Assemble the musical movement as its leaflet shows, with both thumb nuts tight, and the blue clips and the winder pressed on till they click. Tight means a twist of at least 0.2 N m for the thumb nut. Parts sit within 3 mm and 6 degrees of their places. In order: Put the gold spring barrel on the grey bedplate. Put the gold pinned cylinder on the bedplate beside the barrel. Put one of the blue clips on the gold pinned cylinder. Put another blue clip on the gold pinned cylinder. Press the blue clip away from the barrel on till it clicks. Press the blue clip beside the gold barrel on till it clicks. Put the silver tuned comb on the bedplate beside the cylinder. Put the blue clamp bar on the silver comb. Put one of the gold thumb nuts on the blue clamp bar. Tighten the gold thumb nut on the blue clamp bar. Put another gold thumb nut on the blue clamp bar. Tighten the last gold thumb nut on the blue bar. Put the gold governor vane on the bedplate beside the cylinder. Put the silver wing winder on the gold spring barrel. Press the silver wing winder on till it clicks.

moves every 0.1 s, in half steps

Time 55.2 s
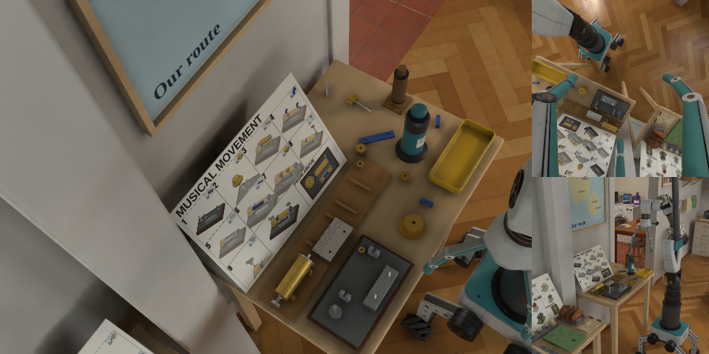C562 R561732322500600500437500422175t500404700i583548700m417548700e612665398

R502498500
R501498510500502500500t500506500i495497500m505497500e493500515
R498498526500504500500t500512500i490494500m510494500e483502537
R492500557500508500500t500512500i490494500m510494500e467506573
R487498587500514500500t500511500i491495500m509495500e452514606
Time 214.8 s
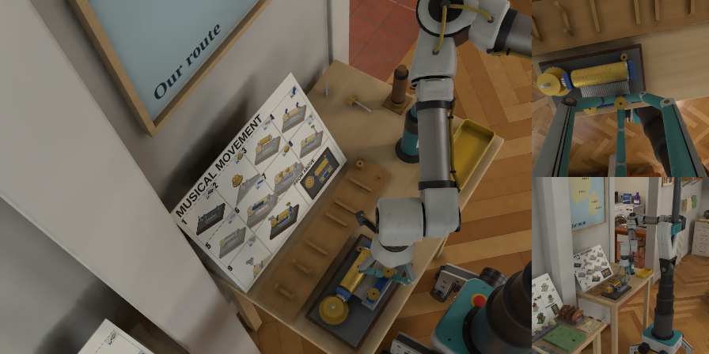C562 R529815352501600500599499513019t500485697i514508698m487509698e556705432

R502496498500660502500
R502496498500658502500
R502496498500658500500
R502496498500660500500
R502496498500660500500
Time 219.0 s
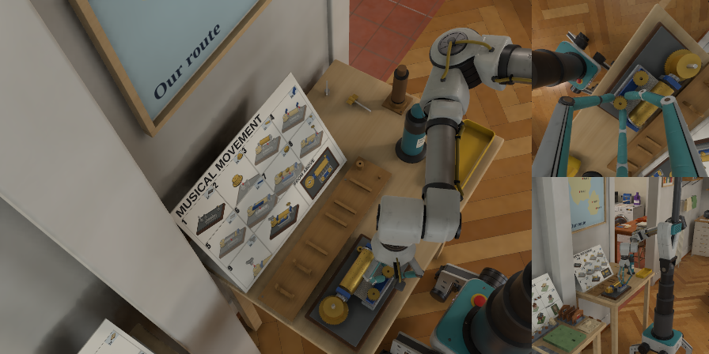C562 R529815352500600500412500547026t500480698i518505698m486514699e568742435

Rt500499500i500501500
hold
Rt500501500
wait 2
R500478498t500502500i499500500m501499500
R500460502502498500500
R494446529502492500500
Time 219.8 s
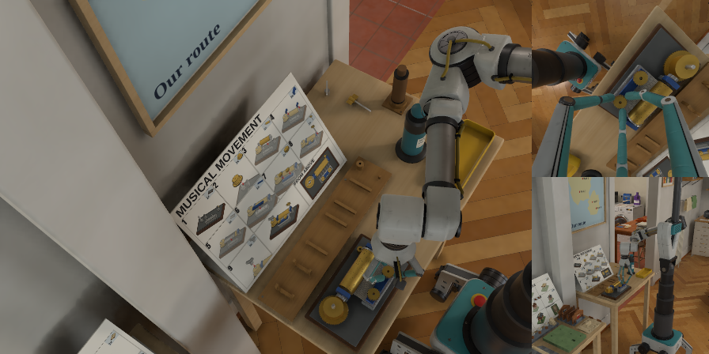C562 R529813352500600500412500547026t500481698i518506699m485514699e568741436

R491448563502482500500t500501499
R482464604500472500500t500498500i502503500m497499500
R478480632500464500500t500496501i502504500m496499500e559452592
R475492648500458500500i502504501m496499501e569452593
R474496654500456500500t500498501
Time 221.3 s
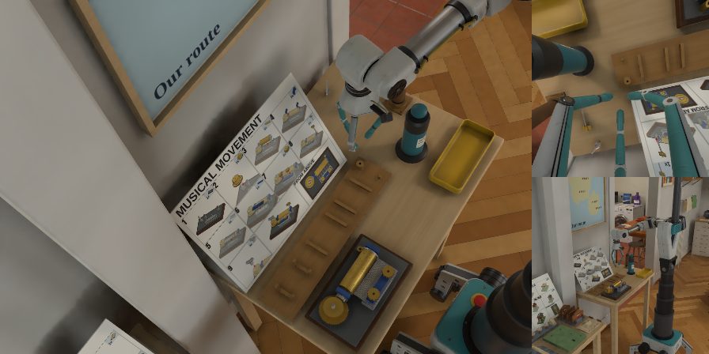C562 R519808437500600499402500480032t500478700i520511700m480511700e603721471

R504518658502484500500e541494517
R508520656502486502500e539496515
R511524646502490500500
R514530629502494500500
R511538591502496500500
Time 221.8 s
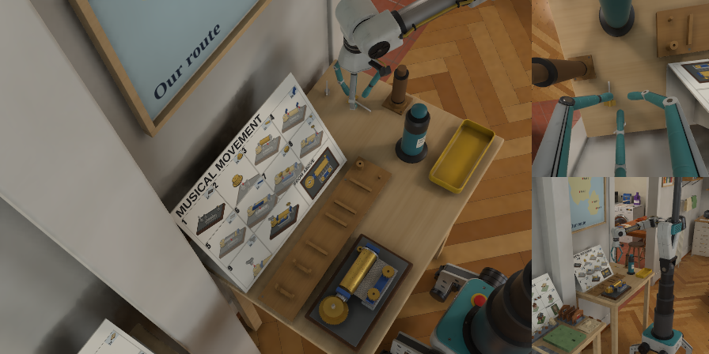C562 R520813469500600499404500471032t500478700i520511700m480511700e610720474

R508542554
R504534522
hold
R500506498
hold
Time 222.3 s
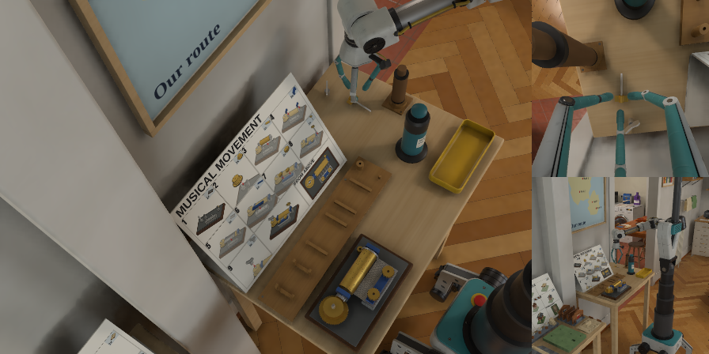C562 R521819476500600500404500470032t500478700i520511700m480511700e610723473

hold
hold
hold
Rt500505500i495498500m489506500
hold
hold
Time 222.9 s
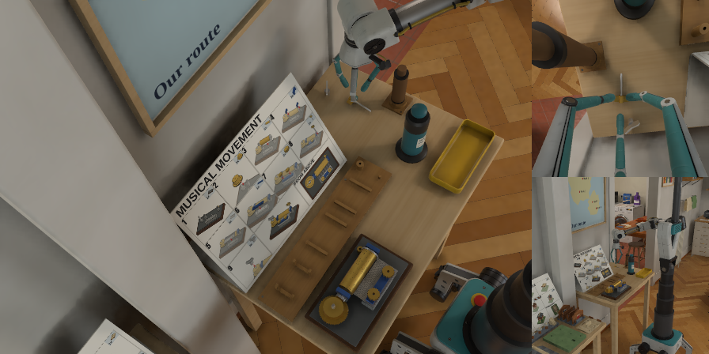C562 R521820476500600500404500471034t500482700i516509700m471517700e610723473

hold
hold
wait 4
R502512496
R502526494500502502500
R502542494
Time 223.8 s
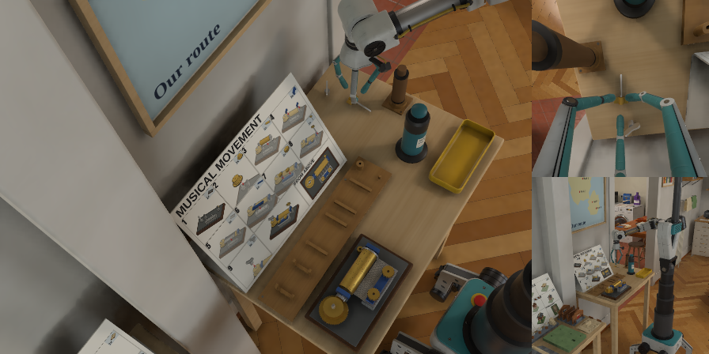C562 R521822475500600500404500471034t500483700i515509700m469517700e610724473

R500548496
R500544496
R500534496500500500500
R500518496
hold
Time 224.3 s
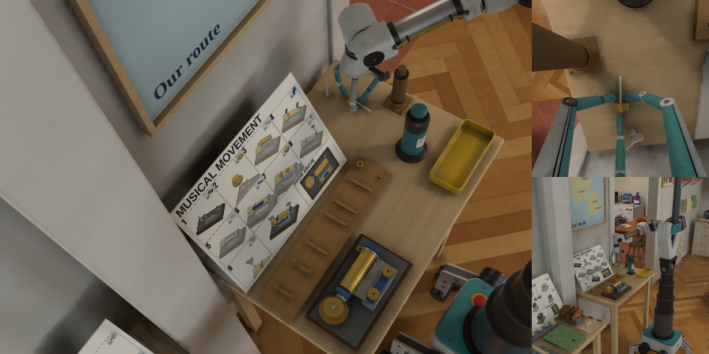C562 R521830475500600500404500471034t500483700i515509700m469517700e609729472

hold
hold
Rt500505501i495497501m508496500
hold
Rt500505501i495497501m508496500
Rt500506500i494496500m507496500
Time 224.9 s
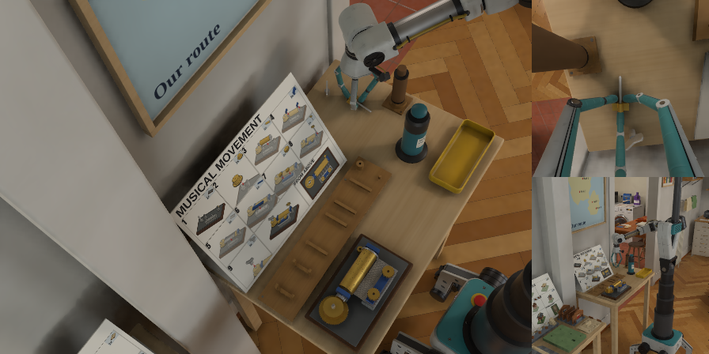C562 R521830475500600500404500471020t500488701i510506701m478513700e609729472

Rt500507500i494496500m504497500
Rt500508499i492495499
Rt500510497i491495497m502498499
Rt500510496i490495496m504498499
hold
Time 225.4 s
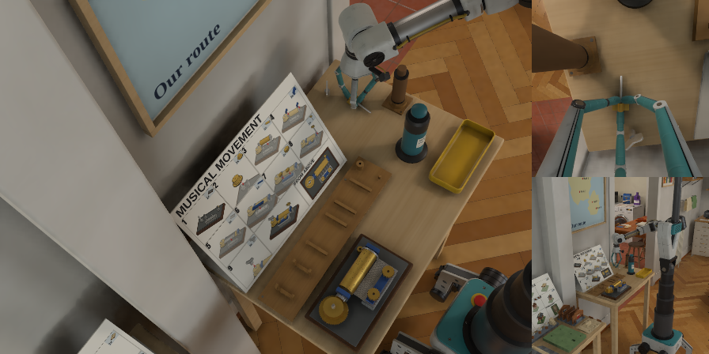C562 R521830475500600500404500471013t500494700i506505701m479513700e609729472

hold
Rt500499499i493495497m504497499
Rm505496498
Rt500500498m507495497
Rt500503498m509495497
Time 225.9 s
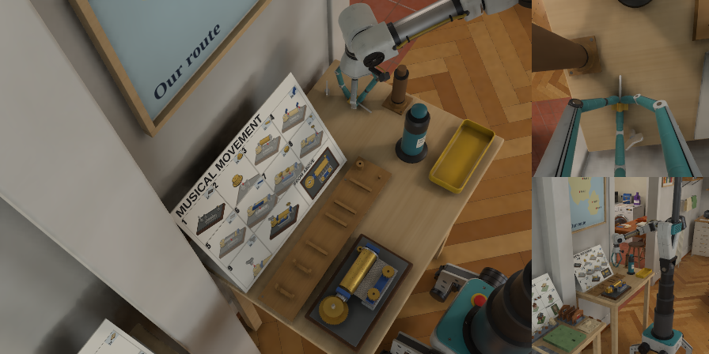C562 R521830475500600500404500471014t500491700i506504700m479511699e609729472

R500498498500508500500t500505498m510496498e498494500
R500498500500520500500t500508499m511497498
R498496500500538500500
R498498500500554500500
R496498500500566500500t500503499m500498499
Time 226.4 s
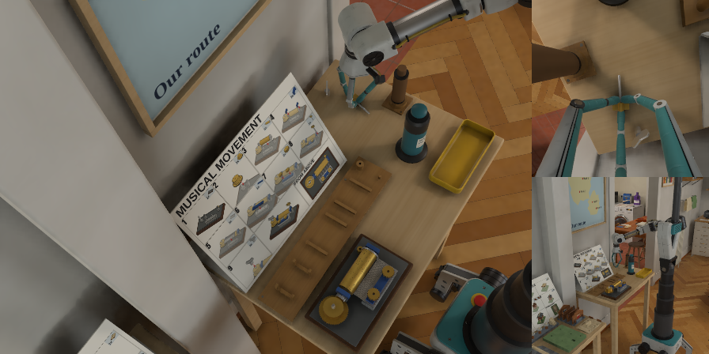C562 R521830476500600500400500493013t500493700i507504701m481513700e609728472

R496498498500574500500t500503499m500496499
R496498498500576500500t500504498m501495499
R496498498500576500500t500506498i493495497m504495499e496506496
R498498496500576500500t500507498m507496499
R498498494500576500500t500508498m510497499
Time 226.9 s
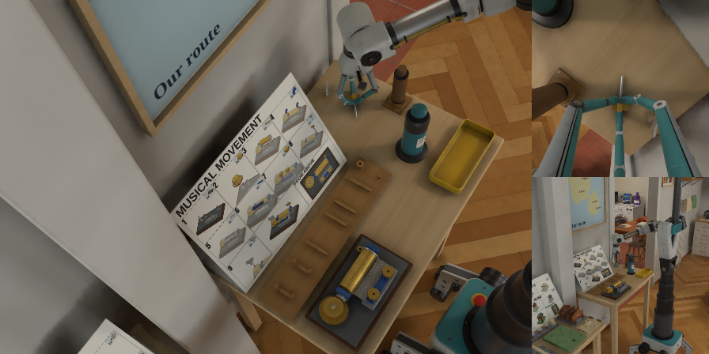C562 R520830476500600500410500544013t500493700i506505700m478511700e609730471

R497498492500576500500
R497498492500574500500
R497498492500566500500t500500499m502499499
R497498492500554500500m503498498
R498500494500536500500t500501499m503497498
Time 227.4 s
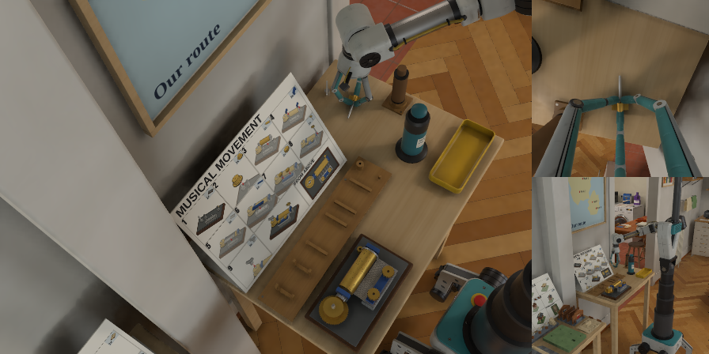C562 R520830475500600500440500580014t500491700i506503700m479512700e609732470

R500500494500520500500t500504499m505497497
R500498496t500507499m506497498
Rt500508499m508497498
hold
hold
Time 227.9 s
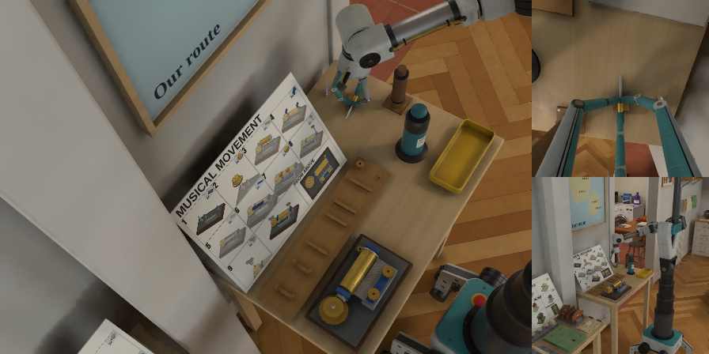C562 R519830474500600500445500583013t500493700i507504700m479512699e609733470

Rt500496499i506503500m492504500
Ri505502499m493504500
Rt500496499i505502499m493503500
Rt500494500i506504500m493504500
Rt500493500i504503500m496502500
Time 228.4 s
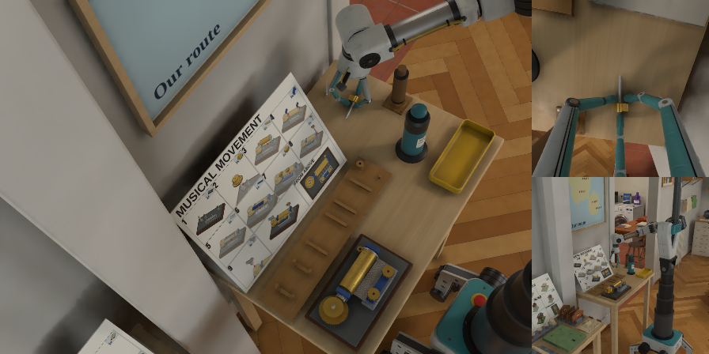C562 R519830475500600500445500583031t500486699i514508700m470517699e609733470

hold
hold
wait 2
R500478498t500490500i509505500m507497500e500484506
R500456498498504500500t500488500i511506500m505497500
R502432502488520505500
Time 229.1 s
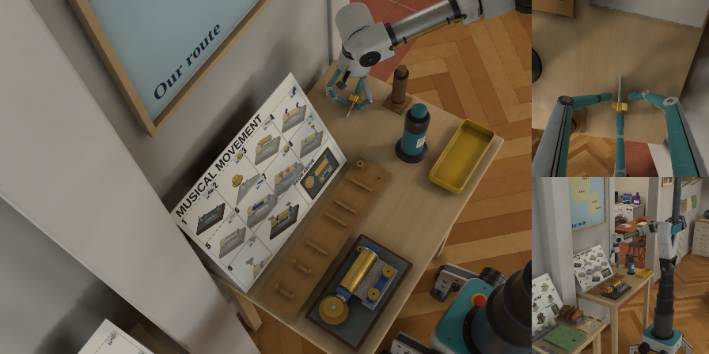C562 R519828474499600499445500583043t500473699i522513700m474515699e609731471

R506424506475540510500
R511434511457568513500
R513452513441586513500
R513468517426598506500
R513474517420600500500e538516505
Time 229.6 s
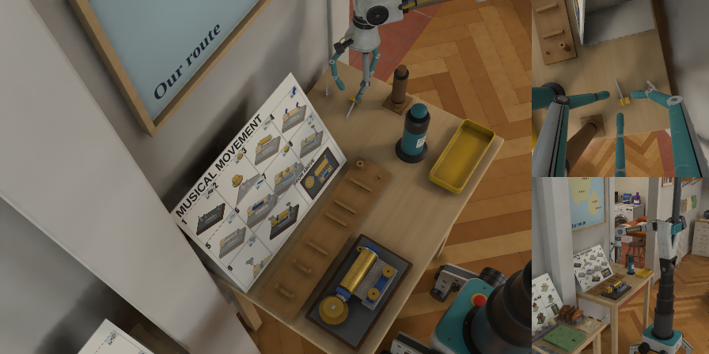C562 R520816475486595473485525596047t500470699i526515700m474515699e619730474

R511480515417594492500
R509488511423582488500
R507512508441558488500
R504530502463534493500
R502532498
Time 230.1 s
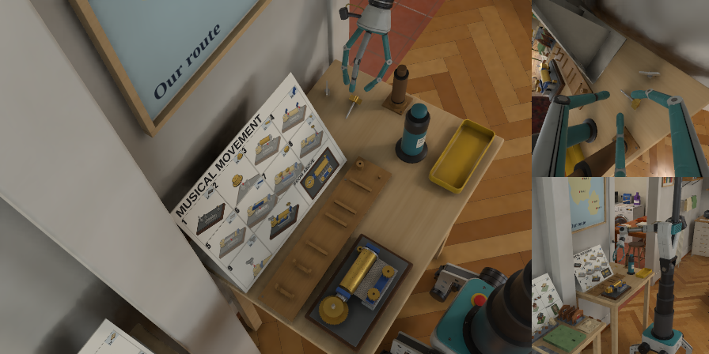C562 R521815476469576443534565568047t500470699i526515700m474515699e621734473

R502520496
hold
R502500498500500500500
hold
hold
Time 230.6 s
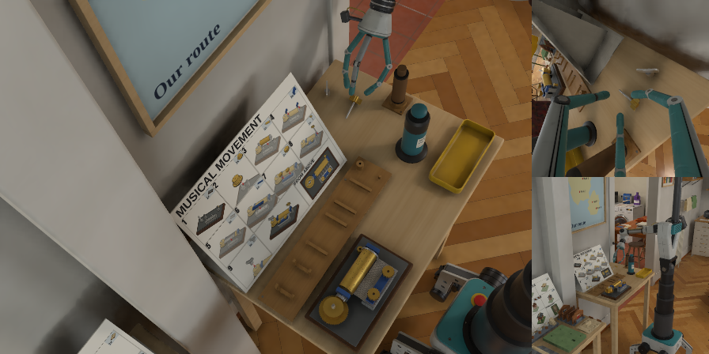C562 R521818476468574441535567565047t500470699i526515700m474515699e620736472

hold
hold
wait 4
R502510496500502500500
R502526494
R502542494500504500500
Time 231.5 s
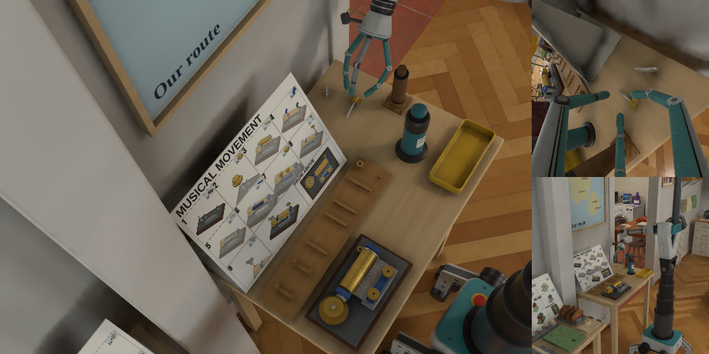C562 R521820476467574442536567565047t500470699i526515700m474515699e620737472

R500548494
R500544494
R500532496
R500518496
hold
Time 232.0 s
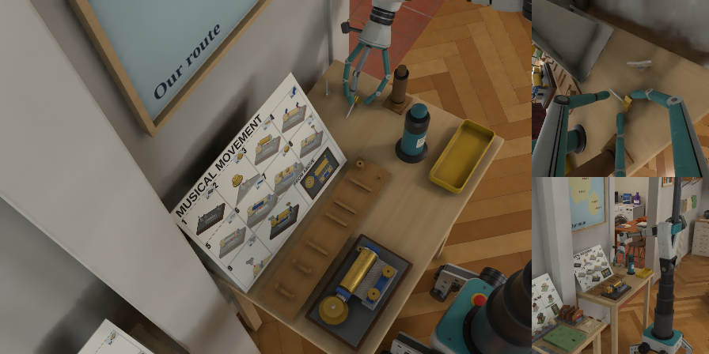C562 R521828475467574442536567565047t500470699i526515700m474515699e618741470

hold
R502498496
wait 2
Rt500505500i495498500m504498500
Rt500511500i490495500m509496500
Rt500512500i490495500m510495500
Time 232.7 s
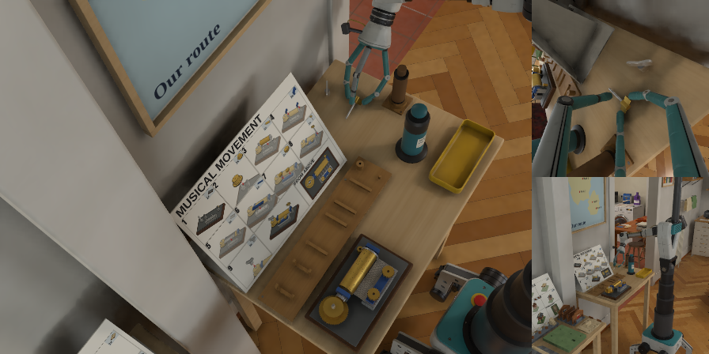C562 R521828475467574442536567565032t500478699i519511699m480512699e618741470

Rt500512500i490494500m510495500
Rt500507500i494497500m499500500
Rt500504499i494496498m505497499
Rt500506498i491495497m509495498
Rt500506498m511494497
